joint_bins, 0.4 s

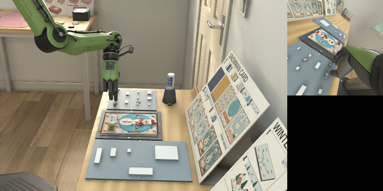R joints 7 24 73 -110 138, 328 -421 42, 0 0 -100, -85 -53 0, 25, tips 15 27 125, 24 67 126, 7 66 125, -10 40 66. Torso joints 854. Base. Camera -624 -1164 645, 76 48 -45, 54 -84 2

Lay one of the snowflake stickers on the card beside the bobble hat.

124 130 124 137 124 68 128 128 128 128 128 128 128 128 128 128 128 128 128 128 128 128
